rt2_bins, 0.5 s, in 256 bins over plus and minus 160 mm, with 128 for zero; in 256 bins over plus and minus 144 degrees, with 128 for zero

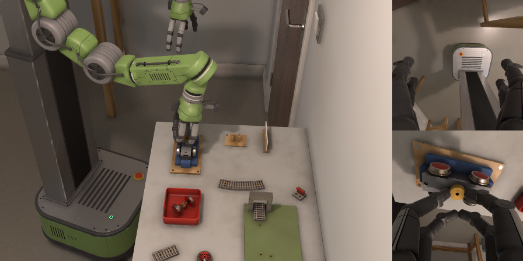R 515 -219 77, -18 -11 -98, 55 -84 0, 18, tips 18 -17 147, 18 17 146, -18 8 143, -18 -6 142. L 350 169 160, 0 0 -100, 0 -100 0, 126, tips 18 74 147, 18 -74 147, -18 -74 147, -18 74 147. Base. Camera 982 -1266 1148, -28 69 -67, 93 38 1

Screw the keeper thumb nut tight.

0 127 129 128 128 128 124 248 128 128 128 127 127 129 128 128 128 128 128 128 128 128 128 128 128 128 0 128 128 128 128 128 128 128 128 128 128 128 128 128 128 128
